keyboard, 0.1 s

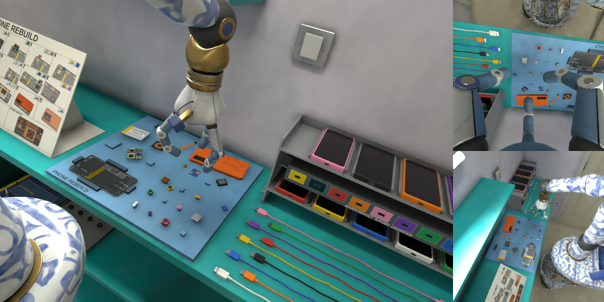R -4 359 484, 0 100 -1, -62 0 79, 58, tips 0 -42 144, 30 17 136, -30 17 136. Base. Camera 1375, 10 57 82, 99 -17 0

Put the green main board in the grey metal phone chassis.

> a10 f10 w13 e2 x11 thumb 0 4 0 index -4 -3 -2 middle 4 -3 -2
